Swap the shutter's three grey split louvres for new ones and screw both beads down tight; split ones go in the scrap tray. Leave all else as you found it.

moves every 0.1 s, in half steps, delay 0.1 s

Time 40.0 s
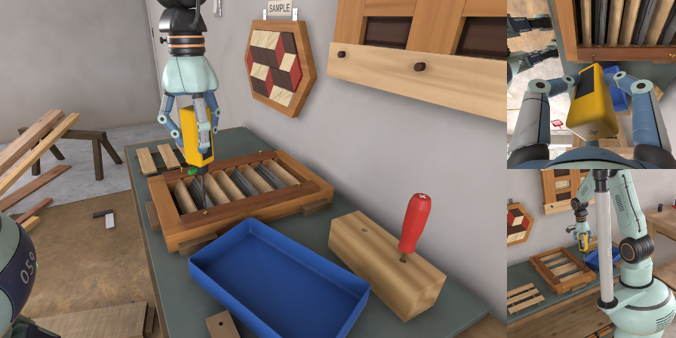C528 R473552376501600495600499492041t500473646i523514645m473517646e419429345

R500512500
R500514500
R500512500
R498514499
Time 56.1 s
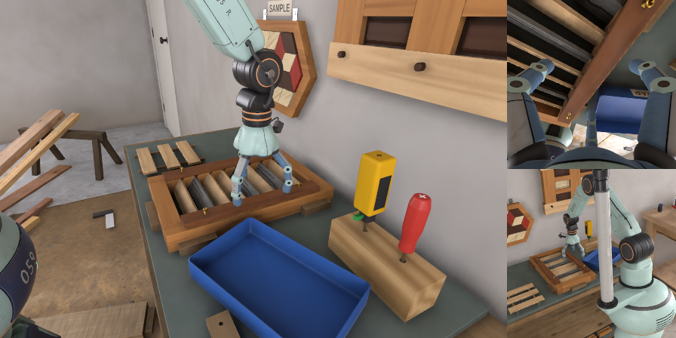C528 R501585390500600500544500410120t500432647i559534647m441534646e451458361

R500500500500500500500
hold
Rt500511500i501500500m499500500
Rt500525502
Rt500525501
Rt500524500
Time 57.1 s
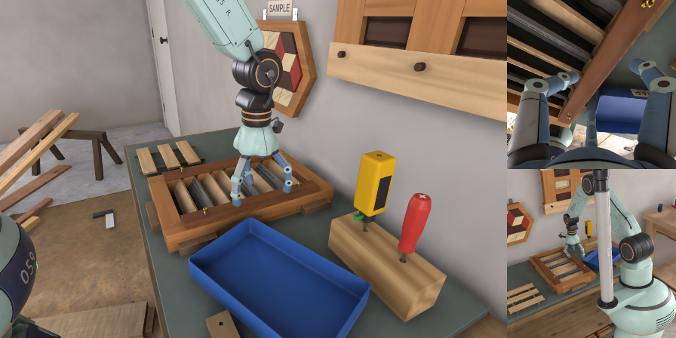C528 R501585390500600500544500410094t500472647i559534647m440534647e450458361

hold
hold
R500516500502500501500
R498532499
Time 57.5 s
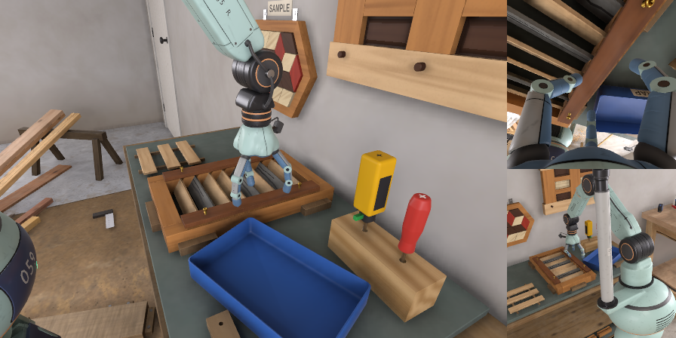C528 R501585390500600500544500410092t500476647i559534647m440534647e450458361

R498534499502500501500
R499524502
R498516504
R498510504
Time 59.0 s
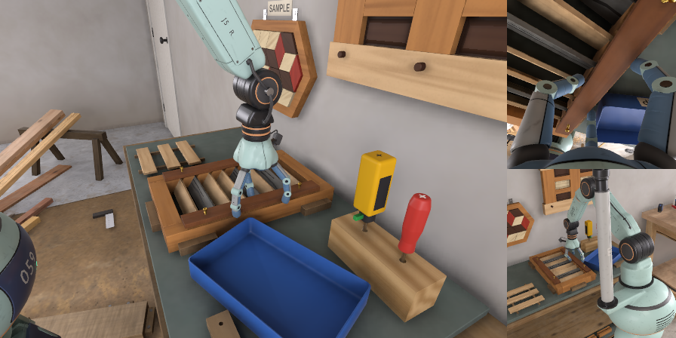C528 R501593391499600501543501410090t500479648i560535646m440534647e453463363

R499502502t500508499i498497502
Rt500509498i497497502
Rt500509498i496497502m500499501
R500502500t500510496i496496501m501498501
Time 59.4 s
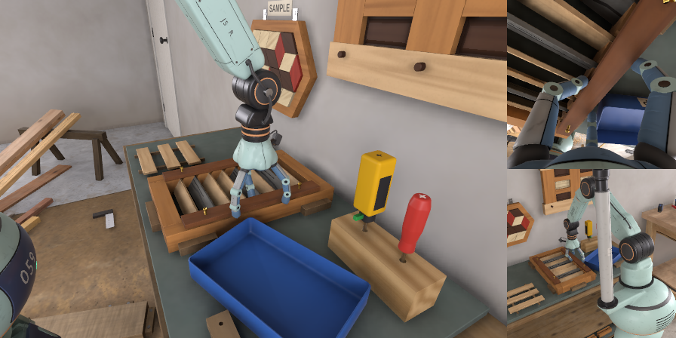C528 R501593391500600501543501410087t500486648i561535647m439536645e453463363

Rt500512495i495495501m502496502
Rt500513493i497494500m501494502
Rt500514492i498494500m501493502
Ri499493500m501491502
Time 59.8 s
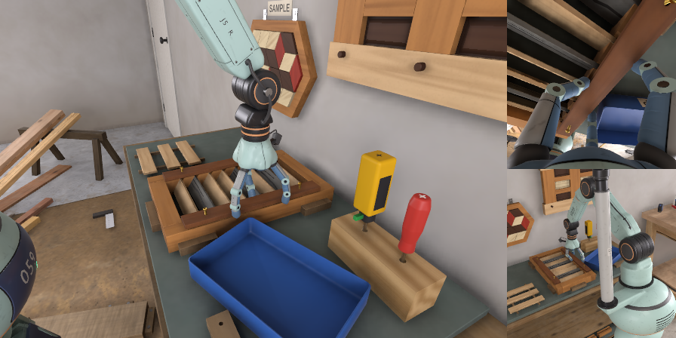C528 R501593391500600501544501410086t500489648i560536647m439537646e453463363

Rt500501499i499498500m501497500
R500500500
Rt500501500
R499494502
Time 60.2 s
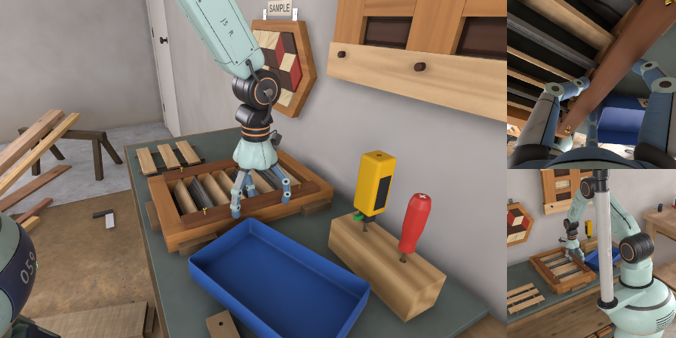C528 R501593391499600501544501410086t500488647i560536646m439537647e453463363

R499488502t500503499
R500484500
R500480500
R500480500
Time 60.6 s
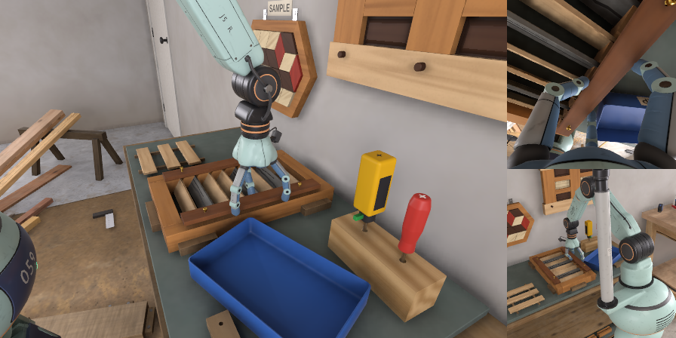C528 R501591391499600501544501410086t500487648i560536646m439536646e452461362

R501486498
R505492491
R508496486
R506498489
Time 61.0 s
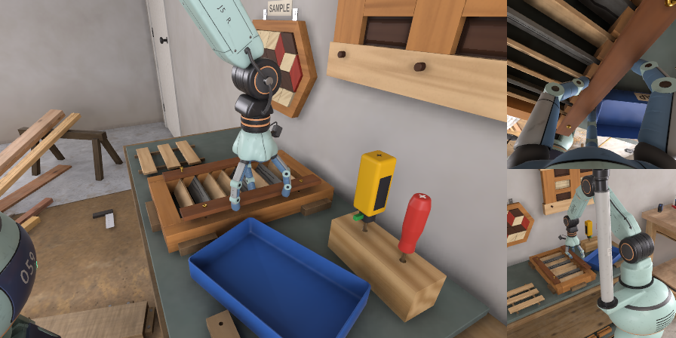C528 R501588390499600501544501410086t500487648i560536646m439536646e452459361

hold
hold
hold
R500502500
R500506500
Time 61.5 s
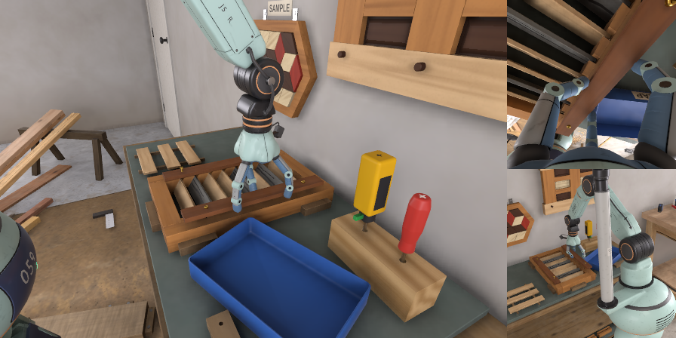C528 R502588389499600501544501410086t500487648i560536646m439536646e452459361

R500510500
R500512500
R500512500
R500514500
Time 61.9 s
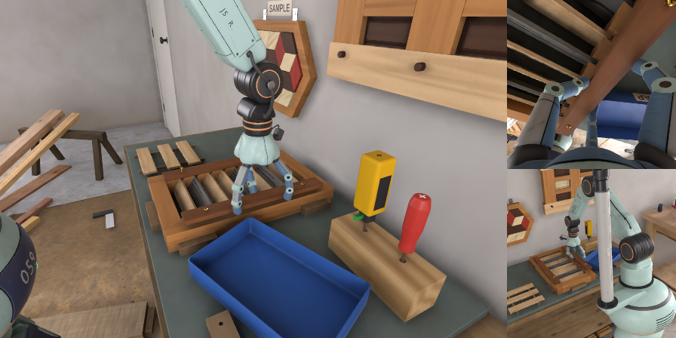C528 R502590389499600501544501410086t500487648i560536646m439536646e453461361

R498512499
R498508499
R500504500
hold
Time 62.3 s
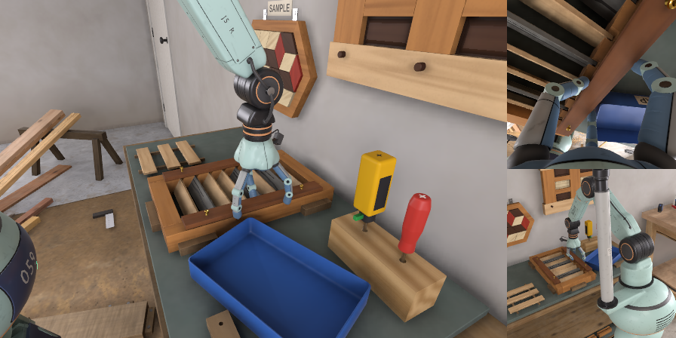C528 R501592389499600501544501410086t500487648i560536646m439536646e453462362

hold
Rt500497499i501501500m499501500
Ri501500501m499500501
Rt500497499i500500501m500500501
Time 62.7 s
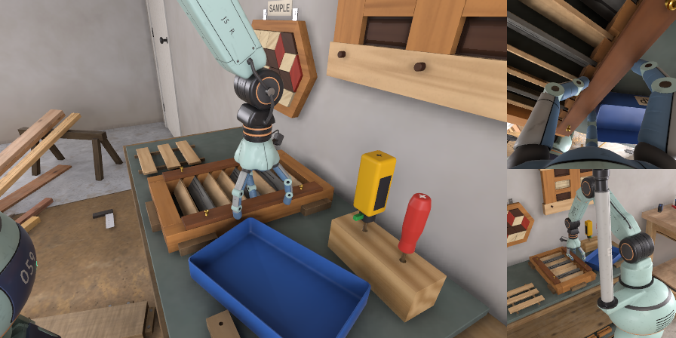C528 R502592389499600501544501410087t500487648i560537646m439536646e454462362

Rt500497499i501500501m499500501
Rt500497499i502501500m498501500
Rt500496500i503501500m497502500
Rt500494500i503501499m497502499
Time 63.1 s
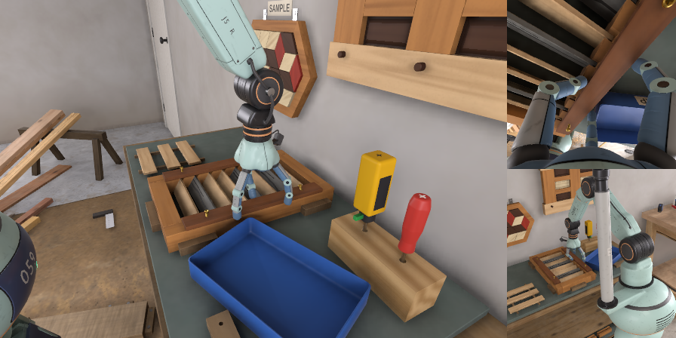C528 R502592389499600501544501410092t500483646i562537647m438537647e454462362

Rt500494501i503501500
Rt500495501m498500500
Rt500497500i502500500
Rt500499500
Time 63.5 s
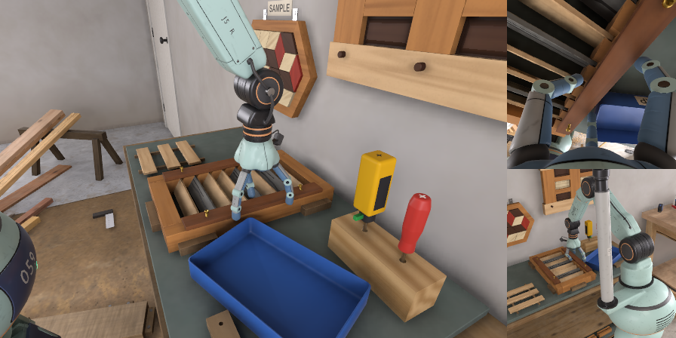C528 R502592389499600501544501410101t500476647i565539647m435539646e454462362

hold
R500498500
R501492498
R500486496500498500500
R496482495499488502500
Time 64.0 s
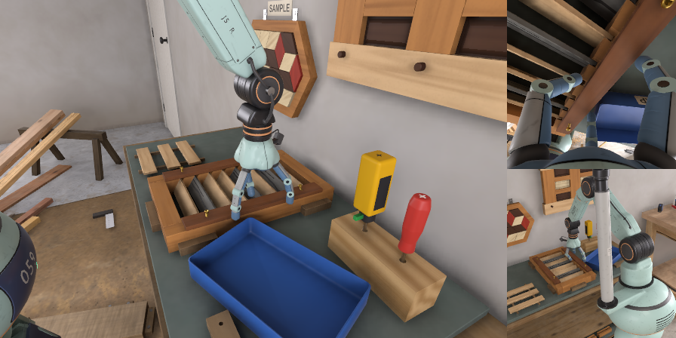C528 R502591389499600501544501410102t500475647i566538647m434538647e453462361

R491484495497472501500
R484490496496446498500
R476494494496424500500
R474498493496420500500
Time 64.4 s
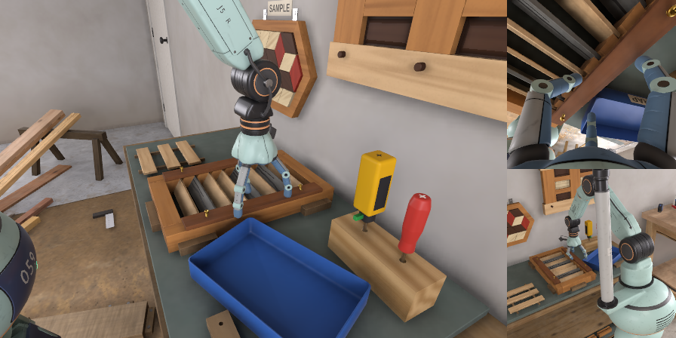C528 R500588388500600499563500422102t500475647i566538647m434538647e451459361

R477504492496430500500
R487510495496454500500
R494516499497478501500
R497516501500492500500
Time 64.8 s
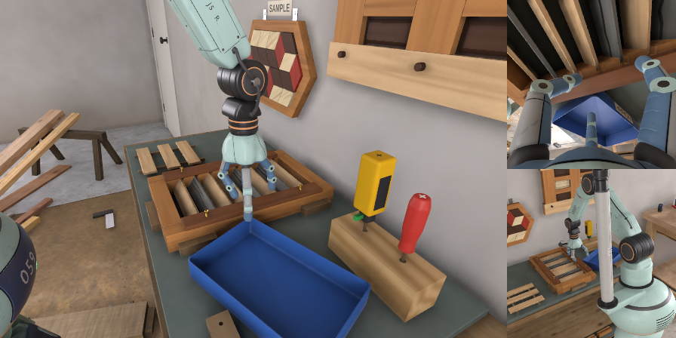C528 R495589386501600496592497462102t500475647i566538647m434538647e449457362

R500512500
R502506496
R504502493
R502500492
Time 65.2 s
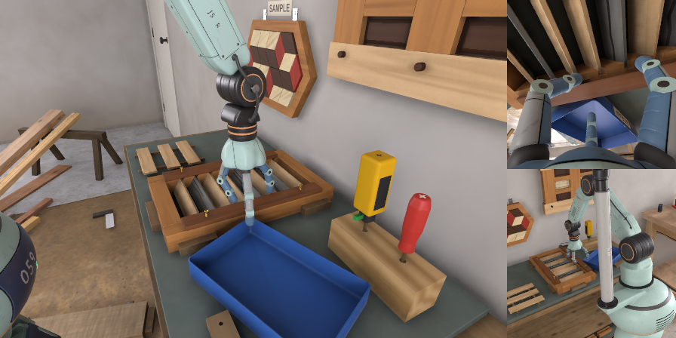C528 R495592386502600496594497466102t500475647i566538647m434538647e450458362

R502500492
R504500493
R504500493
hold
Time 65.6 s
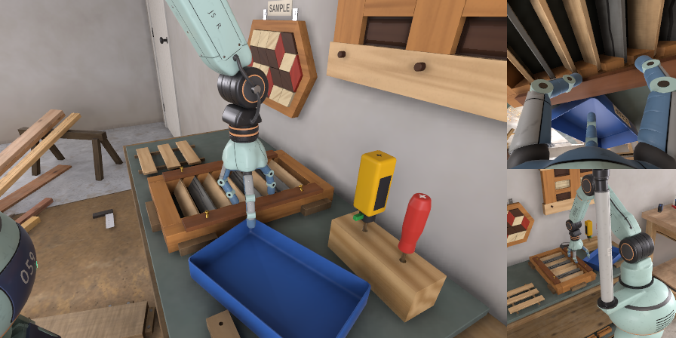C528 R496592384502600496594497465102t500475647i566538647m434538647e451458361

hold
hold
hold
hold
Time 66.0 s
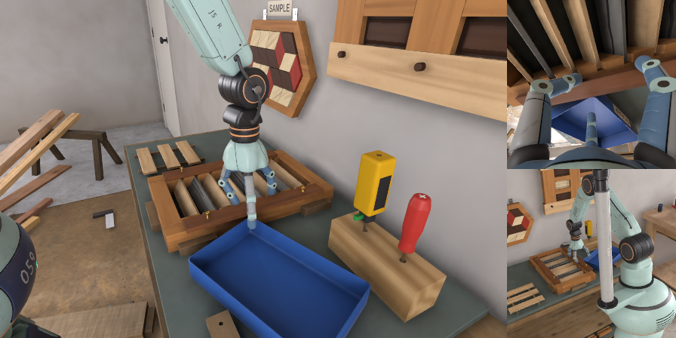C528 R496592384502600496594497465102t500475647i566538647m434538647e451458361

hold
hold
R498500504
R496498507
R495490509
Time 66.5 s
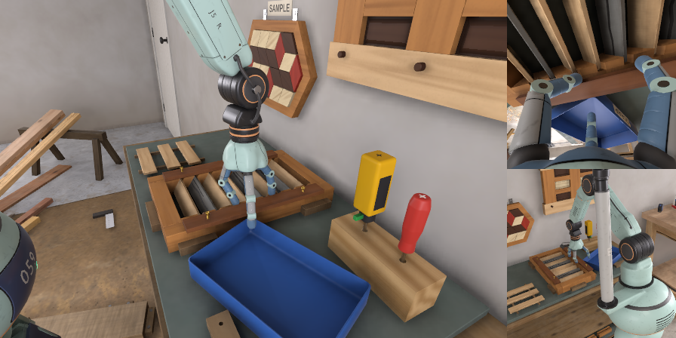C528 R496592384502600496594497465102t500475647i566538647m434538647e451458361

R496480507
R498470504
R499466506500496500500
R495476525501478503500
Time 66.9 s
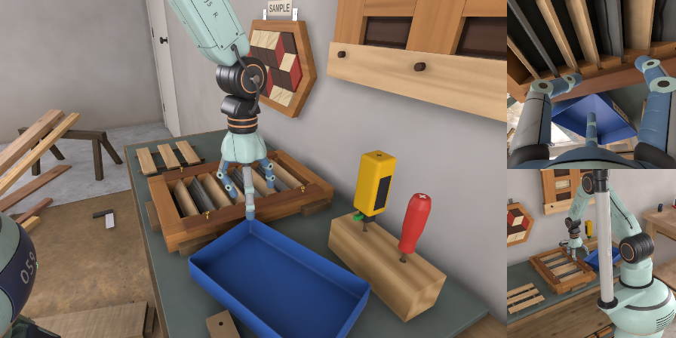C528 R495587386502600496594497466102t500475647i566538647m434538647e449456361

R493488551501456503500
R490496577503434504500
R485498593504420505500
R483498593504412505500
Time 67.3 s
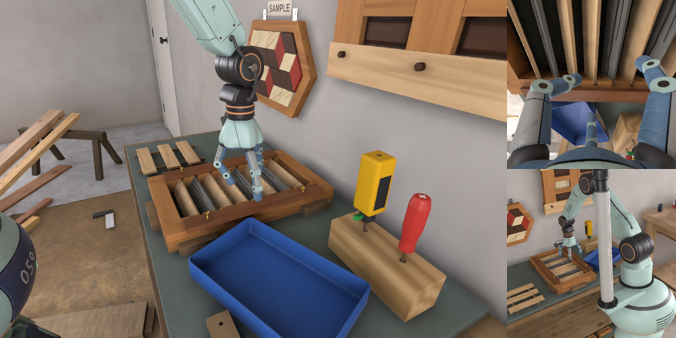C528 R493584398501600498600499503102t500475647i566538647m434538647e446455365

R483498584503410504500
R482500570503410504500
R481502560504412502500
R480502553504410502500
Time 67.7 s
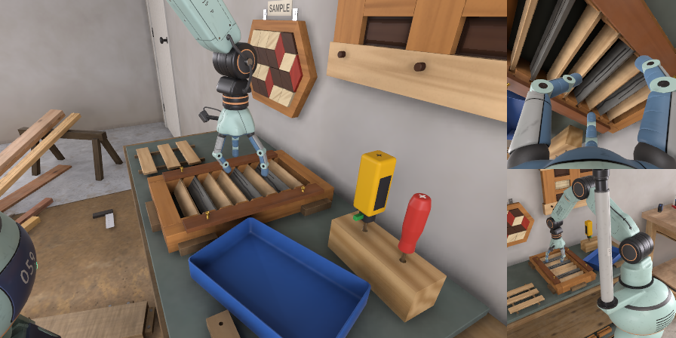C528 R489584415499600499576502565102t500475647i566538647m434538647e444460373

R481502547502410501500
R481504542502412501500
R480504544502410501500
R481504542502414501500
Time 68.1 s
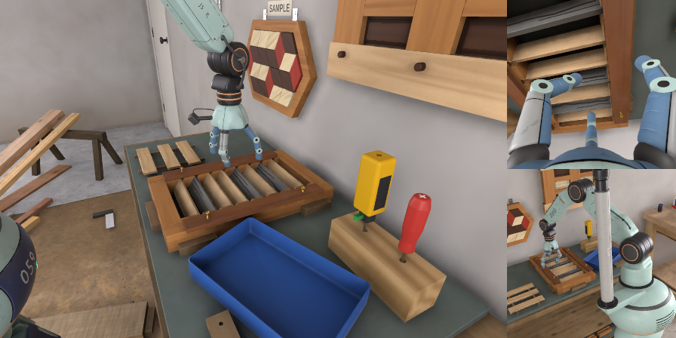C528 R484584426499600499519501598102t500475647i566538647m434538647e441462378

R481502542502416501500
R483502534500432500500
R489502524500450500500
R495502513502472501500
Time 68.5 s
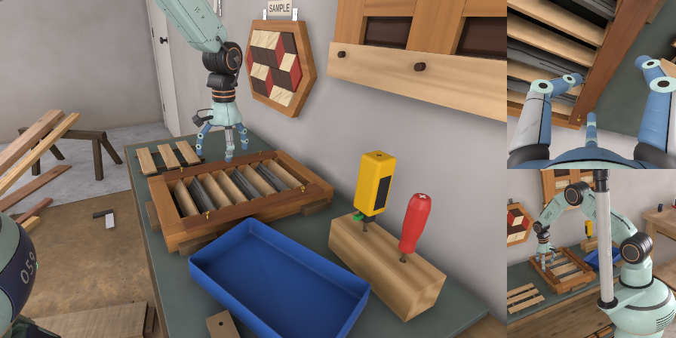C528 R480585434499600499464501593102t500475647i566538647m434538647e439465383

hold
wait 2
Ri495497500m504498500
hold
Ri495497500m504498500
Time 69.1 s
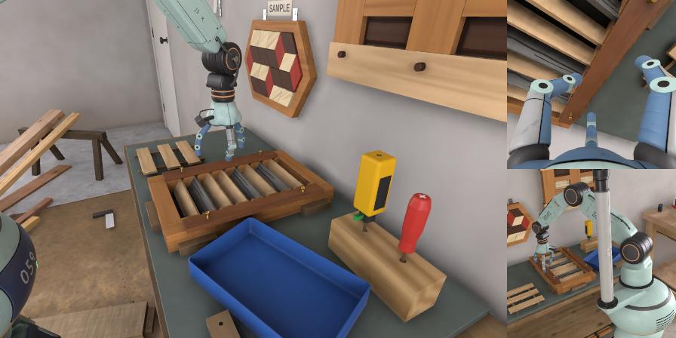C528 R480585435499600500457500590101t500475647i565538647m434538647e439466384

Rm504498500
hold
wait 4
R497516501499500497500
R495532502500500496500
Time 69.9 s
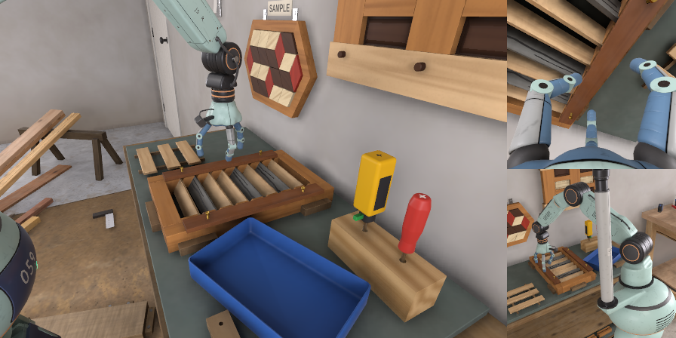C528 R480585435499600500457500590093t500475647i560535647m440535647e439466384

R497532501
R500524500
R502518496
R502510496
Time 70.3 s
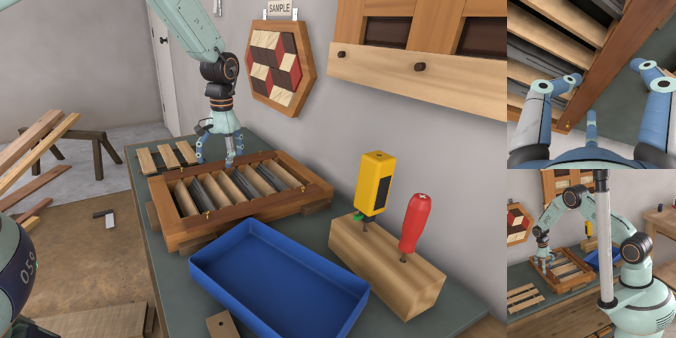C528 R479591435501600500457501590093t500475647i560535647m440535647e440469386

R502506496
hold
R499504497i499499500m499499499
hold
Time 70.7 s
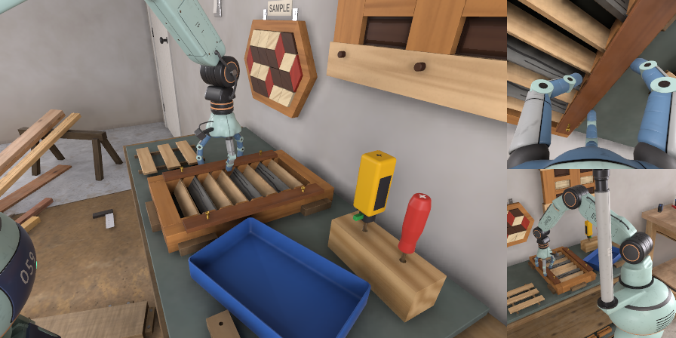C528 R480593434501600500457500590093t500475647i560535647m440535647e440469386

Ri499498500m499498499
R501502498i499497500
Rt500505501i499496500m501497500
Rt500504502i499495501m502498502
Rt500504501i498494501m503498502
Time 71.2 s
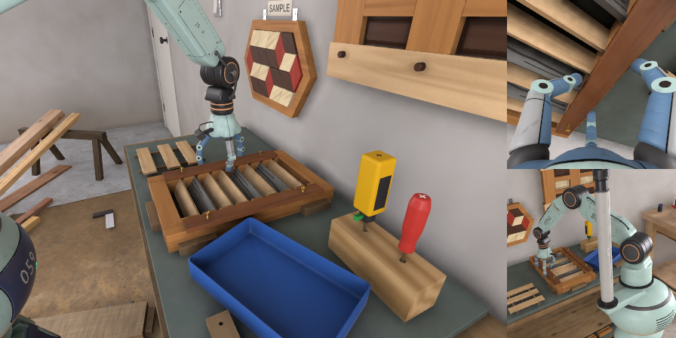C528 R480593434501600500457500590093t500476647i560535646m439534646e440469386

Rt500505500
Rt500507499i497493501m503499502
Rt500507499i497493502m504500502
Rt500507499
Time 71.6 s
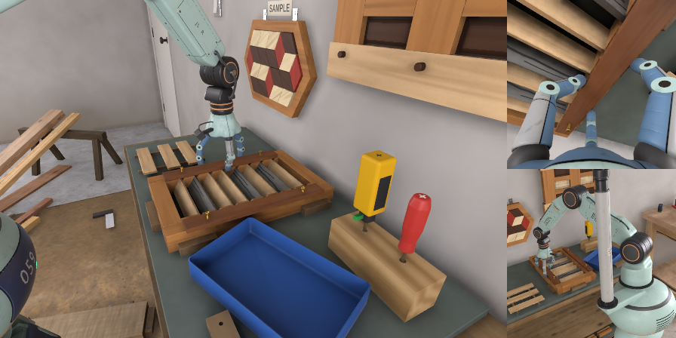C528 R480593434501600501457500590088t500482648i560535646m440534647e440469385

hold
R501504498497498501500
Rt500508497i500499499m498501498
Rt500511496i501500499m497501498
Rt500512494i502500498m496500497
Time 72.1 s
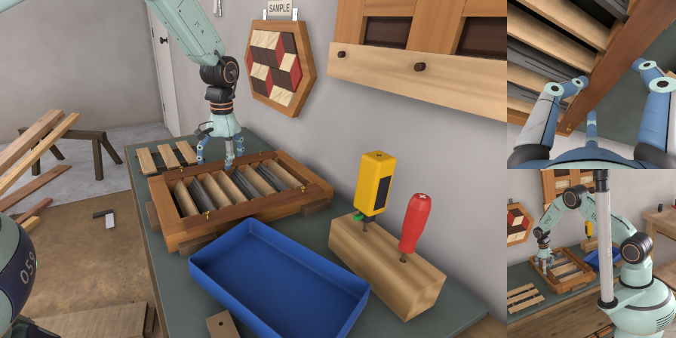C528 R480593434502600500457500590086t500486648i560535647m440535648e440469385

Rt500513494i501498499m497498498
Rt500512493i500495499m498494499
Rt500509495i499493501m501493501
R499500502i499493502m500494502
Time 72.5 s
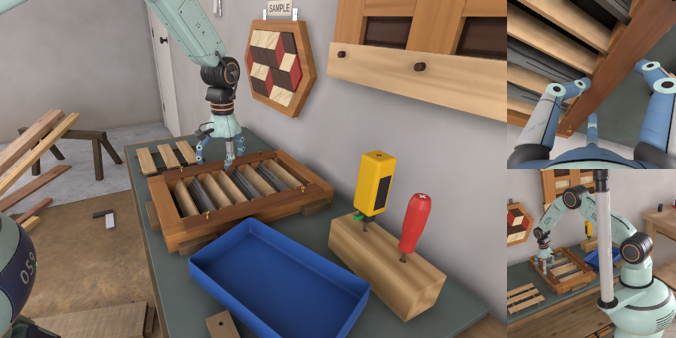C528 R480593434501600500457501590086t500491646i561538645m438538645e440469386

R500498500t500507497i500494502
R500494500
R500488500t500508496i500494502m499495501
R500482500i498493502
